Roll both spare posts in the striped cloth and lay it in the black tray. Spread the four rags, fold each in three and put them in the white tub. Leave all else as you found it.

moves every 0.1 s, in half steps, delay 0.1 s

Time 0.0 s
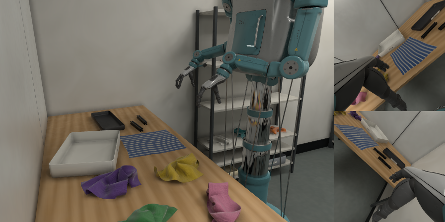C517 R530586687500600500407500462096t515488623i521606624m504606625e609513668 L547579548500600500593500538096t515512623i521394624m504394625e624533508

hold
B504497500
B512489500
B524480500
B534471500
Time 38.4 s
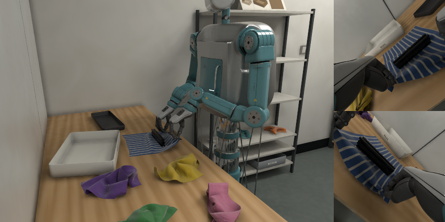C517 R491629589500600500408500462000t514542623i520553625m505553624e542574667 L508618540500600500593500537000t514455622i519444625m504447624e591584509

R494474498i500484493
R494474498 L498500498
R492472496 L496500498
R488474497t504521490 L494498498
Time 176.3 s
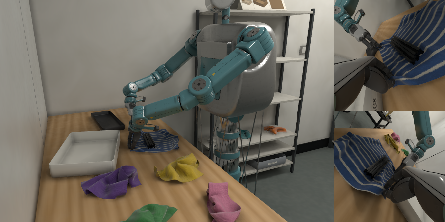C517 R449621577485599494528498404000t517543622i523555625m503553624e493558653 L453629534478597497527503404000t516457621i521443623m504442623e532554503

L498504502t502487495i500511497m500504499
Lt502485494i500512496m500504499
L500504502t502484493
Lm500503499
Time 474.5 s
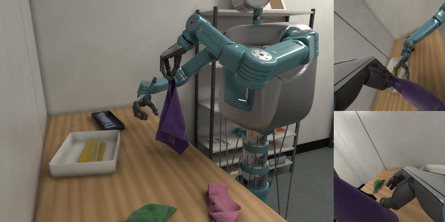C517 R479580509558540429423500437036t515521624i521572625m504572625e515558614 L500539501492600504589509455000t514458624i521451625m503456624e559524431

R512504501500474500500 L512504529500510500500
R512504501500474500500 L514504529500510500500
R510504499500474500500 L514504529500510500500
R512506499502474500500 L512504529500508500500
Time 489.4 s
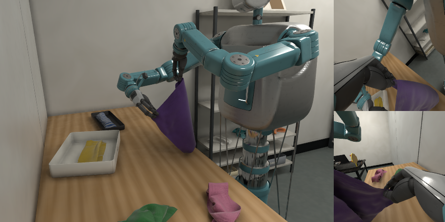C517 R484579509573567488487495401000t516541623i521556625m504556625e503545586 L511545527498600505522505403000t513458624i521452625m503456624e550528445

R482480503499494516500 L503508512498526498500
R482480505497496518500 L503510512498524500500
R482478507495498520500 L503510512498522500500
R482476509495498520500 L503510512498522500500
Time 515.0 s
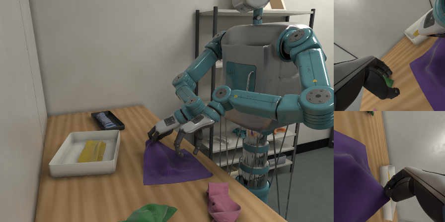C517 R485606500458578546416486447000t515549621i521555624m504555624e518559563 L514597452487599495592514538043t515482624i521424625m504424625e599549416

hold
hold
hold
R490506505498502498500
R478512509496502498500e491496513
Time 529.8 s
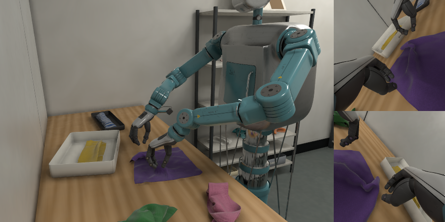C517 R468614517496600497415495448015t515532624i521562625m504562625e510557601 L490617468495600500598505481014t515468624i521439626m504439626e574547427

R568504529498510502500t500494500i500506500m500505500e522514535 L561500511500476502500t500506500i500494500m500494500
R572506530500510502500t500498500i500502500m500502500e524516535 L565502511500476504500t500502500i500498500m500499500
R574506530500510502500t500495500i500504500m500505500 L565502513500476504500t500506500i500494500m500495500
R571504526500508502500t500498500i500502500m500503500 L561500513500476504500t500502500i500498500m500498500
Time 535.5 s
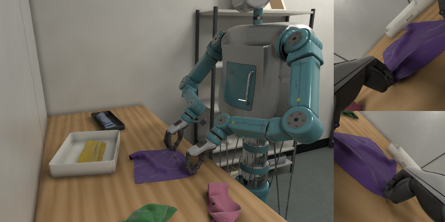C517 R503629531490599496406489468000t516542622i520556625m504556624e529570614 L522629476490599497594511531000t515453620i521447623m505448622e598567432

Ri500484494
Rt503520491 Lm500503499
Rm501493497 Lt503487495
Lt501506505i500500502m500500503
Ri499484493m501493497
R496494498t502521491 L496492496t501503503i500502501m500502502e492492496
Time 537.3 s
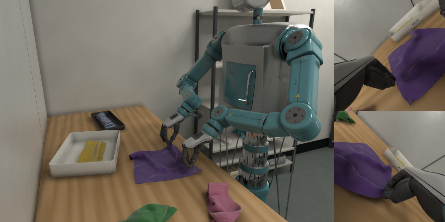C517 R498620529489599496406489467000t516541623i521556625m504554624e525568613 L517620474489599496594512532000t514458625i521449626m504450626e595564429

Lt501497499
Lt501497499
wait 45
L500500502
L502500506500498498500t501498499i500501499m500500499
L502502508502496498500t501504500i500495500m500495500
L503502510502496498500t501501500m500497500
L504504508t501506500i500492500m500492500
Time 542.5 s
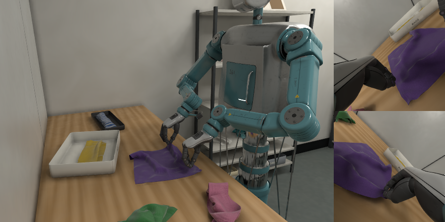C517 R498620529489599496406489467000t516541623i521556625m504554624e525568613 L518620475490599496594511533000t514459625i521450626m504449625e594564430

L504506508502498496500t501500500i500496500m500499500
L503508510502496496500t501506500i500491500m500494500
L503508510t501501500i500497500m500499501
L502510508500496498500t500507500i500493500m500493500
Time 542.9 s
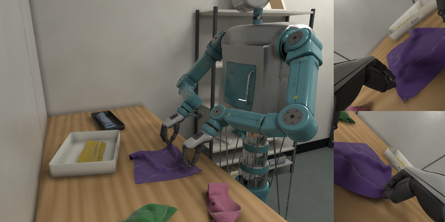C517 R499620529489599496406489467000t516541623i521556625m504554624e525568613 L518621476492600497593509535003t515462625i521445626m504444625e594565431

L504512506502496496500t500501500i500499499m500499500
L504514506t500506500i500494500m500494500
L504518506t500501500i500499500m500499500
L502520506t500507500i500494500m500494500
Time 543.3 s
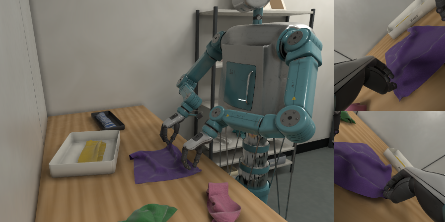C517 R498620529489599496406489467000t516541623i521556625m504554624e525568613 L519624478494600498592507538013t515467625i521439625m504439625e593567433

L502520506t500502500i500499500m500499500
L502520504t500507500i500494500m500494500
L504520504t500510500i500490500m500490500
hold
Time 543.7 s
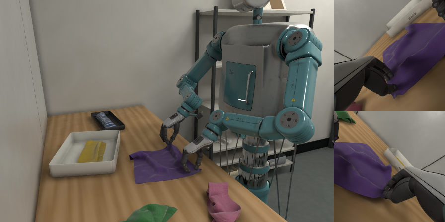C517 R498620529489599496406489467000t516541623i521556625m504554624e525568613 L520627479494600498592507538021t515471625i521435626m504435625e594568435

Lt501503500i500500499m501500500
L502510500t501508501i500499500m500499500
Lt501506501i500502500m500502500
Lt502507501
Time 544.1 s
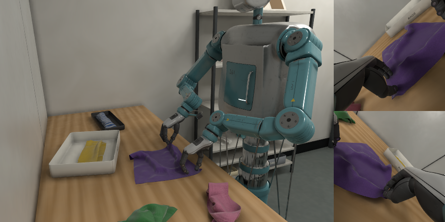C517 R499620529489599496406489467000t516541623i521556625m504554624e525568613 L520628479494600498592507538031t514474624i521429625m504429626e594569435

Lt501503501i500503500m500503500
Lt501500500m500501499
Lt501501501m500502500
Lt501500501i500502500
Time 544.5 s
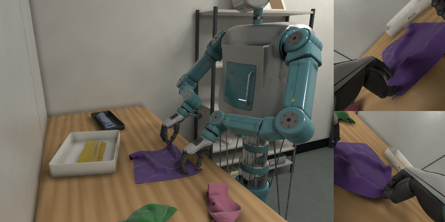C517 R499620529489599496406489467000t516541623i521556625m504554624e525568613 L520628479494600498592506538029t514474623i521430625m504430625e594569435

Lt502494499i500506498m500504499
Lt501502501i500501500m500501500
Lt502495499i500504499m500503499
Lt502487497i500508498m500504499
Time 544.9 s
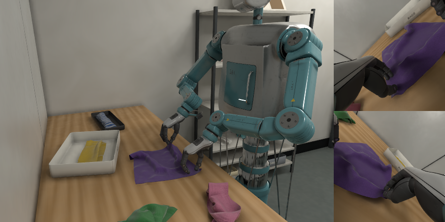C517 R499620529489599496406489467000t516541623i521556625m504554624e525568613 L520629479494600498592506538024t514472623i521434625m504432625e594569435

Lt503479494i499514496m500507498
Lt503480494i499513496m500507498
Li499509498m500506499
Lt500496499i500504499
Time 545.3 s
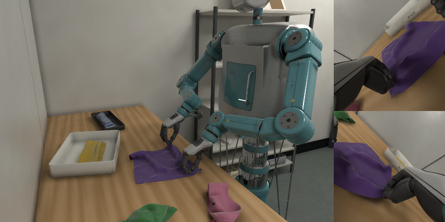C517 R498620529489599496406489467000t516541623i521556625m504554624e525568613 L520629479494600498592506538000t517455619i520445622m504439623e594569435

Lt498516505i501491503m500496503
Lt499512505i501493503
Lt499511504m500497503
Lt500509503i500496502m500498502
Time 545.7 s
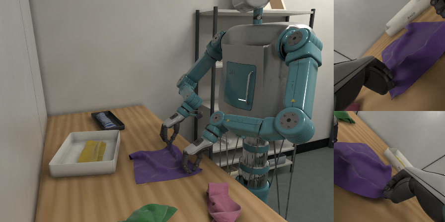C517 R499620529489599496406489467000t516541623i521556625m504554624e525568613 L520629479494600498592507538006t515461622i521440624m504440624e594569435

Lt500506502i500500501m500501501
Lt500502501i500501500
Lt500497500i500504499m500501500
Lt501494499i500506498m500502499
Lt501493498
Lt501491497i499506498m500503499
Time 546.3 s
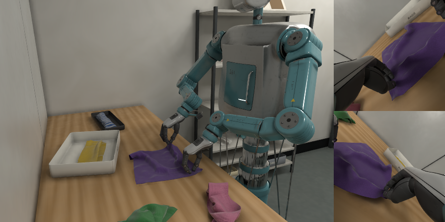C517 R499620529489599496406489467000t516541623i521556625m504554624e525568613 L520629479494600498592507538004t515461623i521442625m504440625e594569435

Lm500503499
Lt500496499i500503499
Lt501492497i500506498m500503499
Lt501490496i500507497m500503499
Lt502486494i499511496m500504499
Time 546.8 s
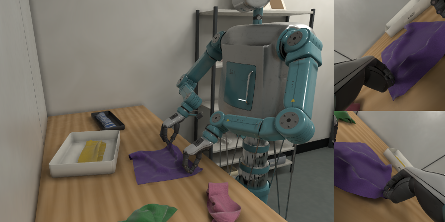C517 R499620529489599496406489467000t516541623i521556625m504554624e525568613 L520629479494600498592507538000t516455621i521445624m504444623e594569435

Lt502486493i499512495m500504498
L500500500500500500500t503486493
L500494498m501504499
L496488496498500502500t501506504i501500502m500500503
L492482494
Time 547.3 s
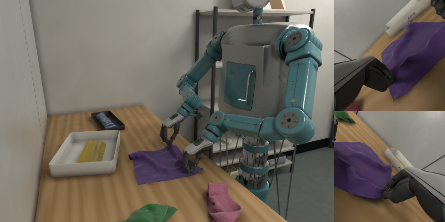C517 R498620529489599496406489467000t516541623i521556625m504554624e525568613 L520628479493600498592507538000t515452620i521445624m504447623e594569435

L492480494t500504504i500502501m500502502
L494478494500500502500t500499502i500506500m500504501e491488490
L494478494t500496499i500504498m500502499
L496486496t502487495i499510496m500505497
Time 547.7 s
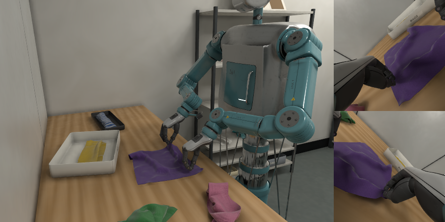C517 R498620529489599496406489467000t516541623i521556625m504554624e525568613 L518624478492600497592509538000t515458625i521446626m504449626e593567434

Lt501493497i499506498m500502498
Lt501496499i499505499m500502500
Lt501497499i500504499
Lt501499499i500502499m500499500
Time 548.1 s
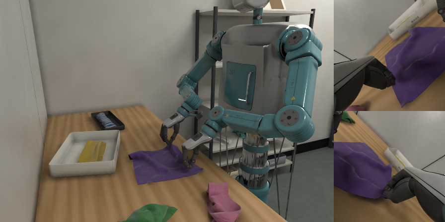C517 R498620529489599496406489467000t516541623i521556625m504554624e525568613 L518623478492600497592509538000t514457625i521448626m504450625e593566433

L502500502502500498500t501502500i500499500m500497500
L502500502502498496500t501508500i500492500m500491501
L502500502t501504500i500497500m500496500
L500502504500498496500t500508500i500493500m500493500
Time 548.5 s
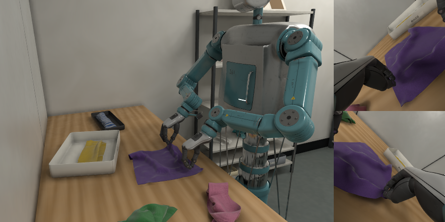C517 R499620529489599496406489467000t516541623i521556625m504554624e525568613 L518623478493600498592507538002t515461625i521445626m504444626e593566433

L502502504502498496500t500502500i500498500m500498500
Lt500507500i500493500m500493500
L502502502502500496500t500502500i500498500m500498500
L502502502502498496500t500507500i500493500m500493500
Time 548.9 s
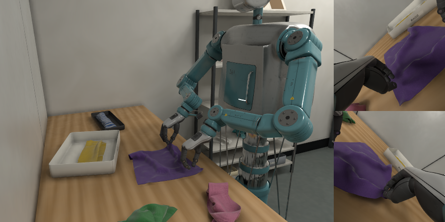C517 R498620529489599496406489467000t516541623i521556625m504554624e525568613 L519623479495600498592505539013t515467624i521439626m504439625e592567434

L502502502502498496500t500502500i500498500m500498500
L502502502502498496500t500507500i500493500m500493500
L502504502t500502500i500498500m500498500
L502506502502500498500t500507500i500493500m500493500
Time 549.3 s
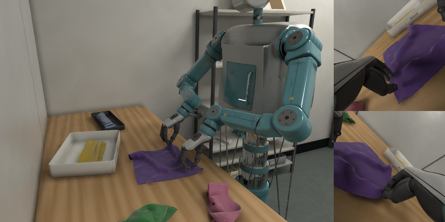C517 R499620529489599496406489467000t516541623i521556625m504554624e525568613 L519624479499600500591501541023t515472624i521434626m504434625e592567434

L504508502502500498500t500502500i500498500m500498500
L504514502t500507500i500493500m500493500
L504520502t500502500i500499500m500499500
L504522502t500507500i500494500m500494500
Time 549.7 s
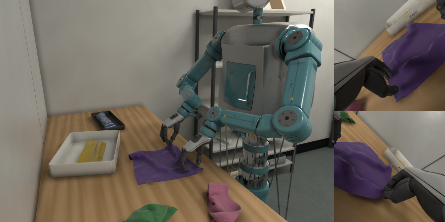C517 R498620529489599496406489467000t516541623i521556625m504554624e525568613 L520626479500600500591500541034t515477624i521428626m504428625e592567435

L502520502t500502500i500499500m500499500
L502512502t500502500i500498500m500498500
Lt501498500i500502500m500501500
L504506500500500498500t501498500m501502500
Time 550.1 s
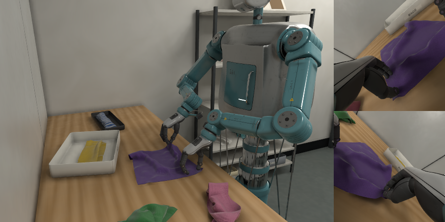C517 R499620529489599496406489467000t516541623i521556625m504554624e525568613 L520629480499600500591501541039t514480624i521426626m504426625e593568436

L506506502t501497500i500504500m500504500
Lt501494499i500505499m500502500
L506506502t501486497i499510498m500504499
Lt502478494i499514496m500506498
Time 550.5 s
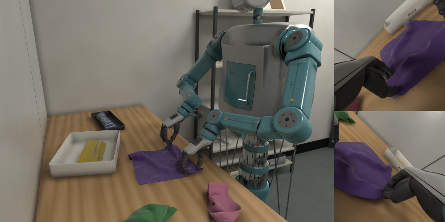C517 R499620529489599496406489467000t516541623i521556625m504554624e525568613 L521629480499600500591500541032t515476624i521430625m504429625e593569436

L506504502t502477493i499515496m500507498
Lm500506499
Li500507498m500505499
L502500500t500497500i500504500m500504500
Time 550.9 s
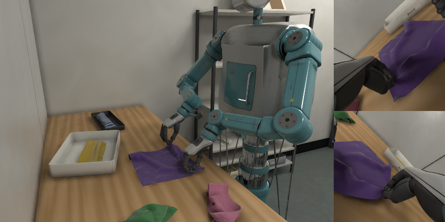C517 R499620529489599496406489467000t516541623i521556625m504554624e525568613 L522629480500600500591500541000t517455618i520444622m504436623e593569436

L504500500t500496500i500505500m500504500
Li500505499m500504500
L502502502i500506498m500505499
L502502502t501496499i500506498m500504500
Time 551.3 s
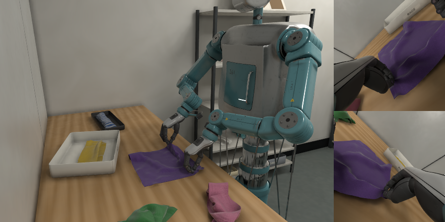C517 R499620529489599496406489467000t516541623i521556625m504554624e525568613 L522629480500600500591500541000t516454619i521445623m504440623e594569436

L502500502t501495499i500507498
L504500502
Lt501490496i499510496m500504499
L502498502t501489496
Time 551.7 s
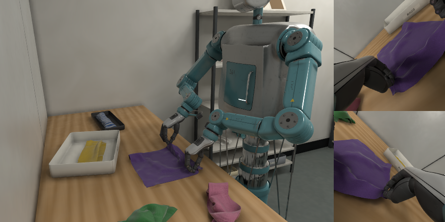C517 R498620529489599496406489467000t516541623i521556625m504554624e525568613 L523629481500600500591500541000t516454620i521445624m504443623e594569436

L502496500t502488495i499512496m501505499
L502496500t503488495m501504499
L502496500t503488495i500513495
L502498502t503487494i499514494m500504498
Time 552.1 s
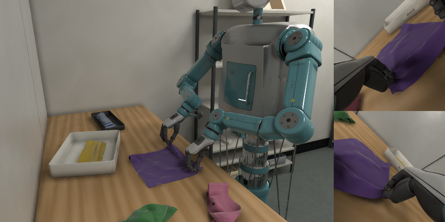C517 R498620529489599496406489467000t516541623i521556625m504554624e525568613 L523628481500600500591500541000t515452620i521446624m505447623e594569436

hold
Lt503487494i498514494
Lm500503499
hold
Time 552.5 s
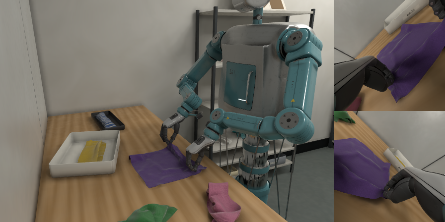C517 R498620529489599496406489467000t516541623i521556625m504554624e525568613 L524628481500600500591500541000t515452620i520445625m504448623e594569436

hold
R506502504 Li499515494
R514504507502498498500
R521508513502496496500
R523510515502496494500 Lt503486494i501516493m500504499
R523512513502496494500
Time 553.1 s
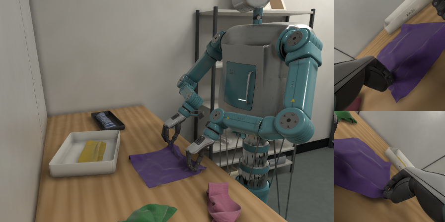C517 R501621530491600497407490466000t516541623i521556625m504554624e526568614 L523628481500600500591500541000t514452620i519445625m504448623e594569436

R523512511502496494500 Lm500504498
R519512511502496494500 Lt503485493m500504498
R517512511504498494500 Li497515493
R513514509504498492500 Lm501504498
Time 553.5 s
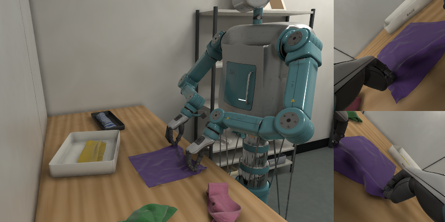C517 R505623533494600498407494463000t516541623i521556625m504554624e527568617 L523628481500600500591500541000t515451621i523447625m504448623e594569436

R510514505
R504514504502500496500
R500514500 Li501517493
R494512496500500498500
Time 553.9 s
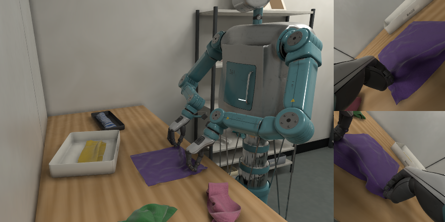C517 R508626535499600500407499462000t516541623i521556625m504554624e528568617 L523628481500600500591500541000t514451621i518445625m504448623e594569436

R492512496
R494508498t502519492i499485494m501495497 L500498500t504489495i501515493m500503498
R498506500t500508497i499493497m500499499 L500496500t502499500i501508497m499500500
Rt499496501i500502500m500504501 L500494500t501512503i501498499m500494501
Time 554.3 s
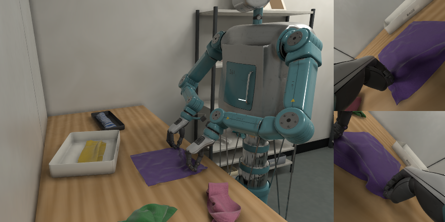C517 R507628534500600500407500462000t516541623i521556625m504554624e528568617 L524628481500600500591500541000t514451621i519445625m504448623e594569436

Rt499496501m500503501 L498494500t501511503i501498500m500496501
R502502502t499490501i500507500m500508501 L498494500t501514503i501493501m500492502
Rt499493501i500503501m500504501 L500494500t501506502i501497501m500498501
R502502502t500488500i500507500m500509500 L500494500t500508501i501493501m500493501
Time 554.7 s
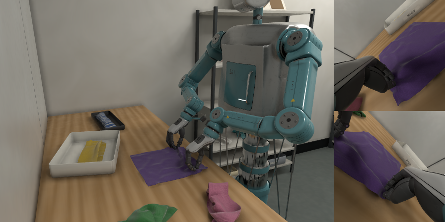C517 R507629534500600500407500462005t515537624i521558625m504558625e528568617 L523627481500600500591500541004t515462624i521443625m504443625e594569436

Rt500493500i500501500m500505500 L500494500t500501500i500499500m500499500
R502502502t500488500i500508500m500510500 L500494500t500506500i500495500m500494500
Rt500492500i500505500m500507500 L500494500t500500499i500500499m500501500e494494496
Rt500489500i500510500m500510500 L500494500t500505500i500495500m500495500
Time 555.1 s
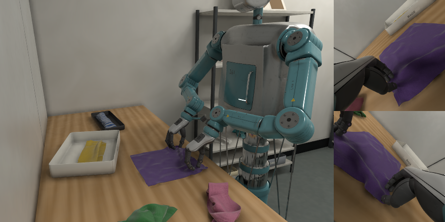C517 R507629534500600500407500462021t515528624i521562625m504566625e528568617 L523626481500600500591500541014t515468625i521438626m504438625e594568435

R502502500i500508500 L500494500t500501500i500499500m500499500
Rt500492500i500510500m500508500 L500494498t500506500i500494500m500494500
Rt501492500i500510500m500507500 L500494498t500501500i500499500m500499500
R502502500t501497500i500509500m500507500 L500494500t500506500i500495500m500494500
